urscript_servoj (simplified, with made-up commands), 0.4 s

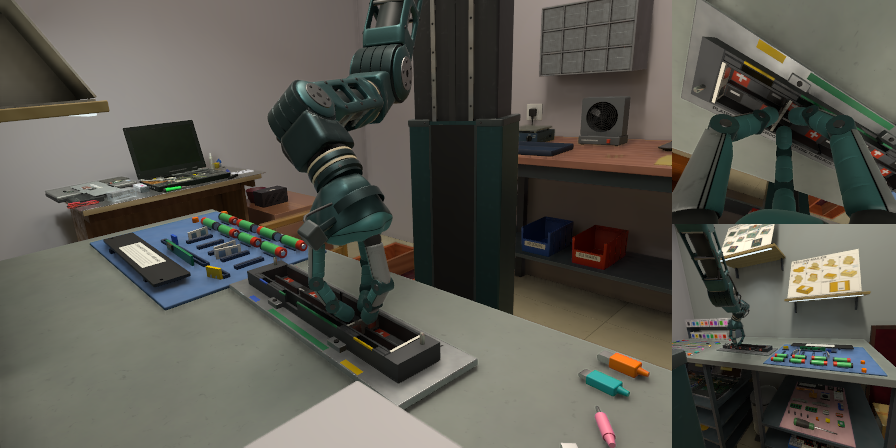R joints -13 28 61 40 -72 110, 540 181 897, 0 6 -100, -25 -97 -6, 14, tips 0 -16 153, 13 7 152, -13 8 153. Torso joints 811. Base. Camera 943 507 1161, -72 -63 -29, -64 77 -8
servoj([-0.2204, 0.4933, 1.0649, 0.7032, -1.2553, 1.9248])
rq_move(231)
set_thumb([0.000, -0.016, 0.153])
set_index([0.013, 0.007, 0.152])
set_middle([-0.013, 0.008, 0.153])
set_torso([0.811])
set_base([0.000, 0.000, 0.0000])

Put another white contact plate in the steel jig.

servoj([-0.1863, 0.5031, 1.1333, 0.7276, -1.4016, 1.8314])
rq_move(228)
set_index([0.014, 0.008, 0.152])
set_middle([-0.014, 0.008, 0.153])
set_base([0.000, 0.000, 0.0001])
